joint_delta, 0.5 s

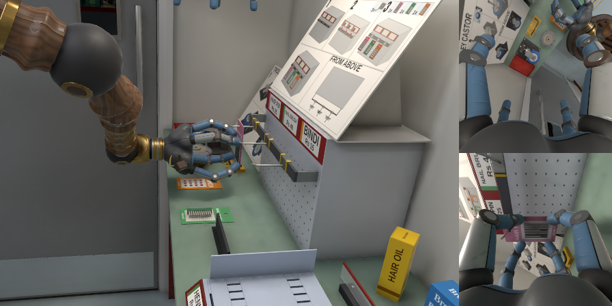R joints -20 69 -126 72 -11 -92 -6, 695 305 117, 98 19 -2, -15 69 -71, 71, tips 0 -46 178, 45 0 178, -1 45 178, -46 0 178. L joints 75 104 -79 95 -75 99 -68, 624 537 477, 0 0 -100, 0 -100 0, 195, tips 0 110 179, 110 0 179, 0 -110 179, -110 0 179. Torso joints 421. Base. Camera 670 -653 492, 2 93 -37, 100 1 6

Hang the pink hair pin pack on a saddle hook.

R500500499501501499500508t500496500i504500500m500504500r496500500 B500500500
